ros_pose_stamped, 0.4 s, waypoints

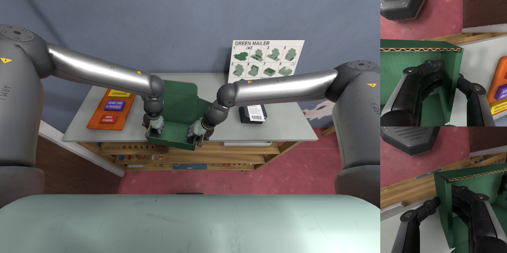R 440 -27 871, 6 30 -95, 20 93 30, 15, tips 0 -14 143, 23 19 147, 0 19 146, -23 19 147. L 495 197 859, 6 24 -97, 21 95 25, 4, tips 0 15 145, 23 -7 143, 0 -7 143, -23 -7 143. Base. Head 0 57. Camera 125 0 1466, 54 0 -84, 0 -100 0
right_pose: {position: {x: 0.4399, y: -0.0268, z: 0.8709}, orientation: {x: 0.102, y: 0.983, z: 0.153, w: 0.016}}
right_gripper: {position: 0.0148}
right_thumb: {thumb_x: 0.0000, thumb_y: -0.0139, thumb_z: 0.1426}
right_index: {index_x: 0.0230, index_y: 0.0186, index_z: 0.1466}
right_middle: {middle_x: 0.0000, middle_y: 0.0186, middle_z: 0.1465}
right_ring: {ring_x: -0.0230, ring_y: 0.0187, ring_z: 0.1466}
left_pose: {position: {x: 0.4946, y: 0.1966, z: 0.8591}, orientation: {x: 0.110, y: 0.986, z: 0.124, w: 0.016}}
left_gripper: {position: 0.0038}
left_thumb: {thumb_x: 0.0000, thumb_y: 0.0148, thumb_z: 0.1445}
left_index: {index_x: 0.0230, index_y: -0.0071, index_z: 0.1428}
left_middle: {middle_x: 0.0000, middle_y: -0.0068, middle_z: 0.1428}
left_ring: {ring_x: -0.0230, ring_y: -0.0065, ring_z: 0.1431}
base: {forward: 0.0000, left: 0.0000, turn_left: 0.000}
head: {pan: 0.000, tilt: 0.994}

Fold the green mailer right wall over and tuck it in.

right_pose: {position: {x: 0.4401, y: -0.0301, z: 0.8786}, orientation: {x: 0.099, y: 0.954, z: 0.283, w: 0.032}}
right_gripper: {position: 0.0003}
right_thumb: {thumb_x: 0.0000, thumb_y: 0.0026, thumb_z: 0.1351}
right_index: {index_x: 0.0230, index_y: 0.0056, index_z: 0.1421}
right_middle: {middle_x: 0.0000, middle_y: 0.0049, middle_z: 0.1411}
right_ring: {ring_x: -0.0230, ring_y: 0.0049, ring_z: 0.1414}
left_pose: {position: {x: 0.4937, y: 0.1962, z: 0.8561}, orientation: {x: 0.110, y: 0.986, z: 0.124, w: 0.015}}
left_gripper: {position: 0.0000}
left_thumb: {thumb_x: 0.0000, thumb_y: -0.0109, thumb_z: 0.1308}
left_index: {index_x: 0.0230, index_y: 0.0029, index_z: 0.1387}
left_middle: {middle_x: 0.0000, middle_y: 0.0025, middle_z: 0.1390}
left_ring: {ring_x: -0.0230, ring_y: 0.0004, ring_z: 0.1406}
base: {forward: -0.0001, left: -0.0002, turn_left: 0.000}
